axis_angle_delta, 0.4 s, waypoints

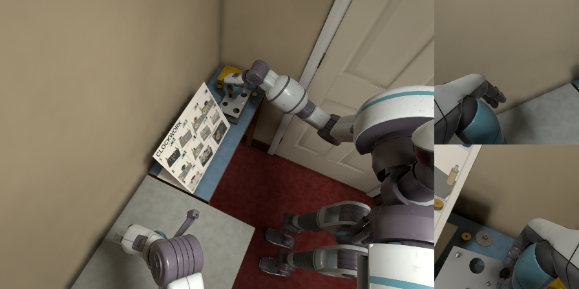R 556 -567 890, 2 -1 -100, 91 -40 2, 11, tips 22 36 153, 24 81 155, 9 54 93. L 595 249 1149, 0 0 -100, -100 0 0, 119, tips 21 14 152, 30 -130 154, 6 -130 154. Base. Camera 403 280 1897, 12 -47 -88, -96 -28 2

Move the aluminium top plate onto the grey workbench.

right position: 0.0 0.0 0.0; gripper: 0.2; thumb: 0.0 0.6 0.0; index: 0.1 -0.9 0.0; middle: 0.0 0.1 -0.1
left position: 0.0 0.0 0.0; thumb: 0.0 0.0 0.0; index: 0.0 0.0 0.0; middle: 0.0 0.0 0.0
base: 0.0 0.0 0.0
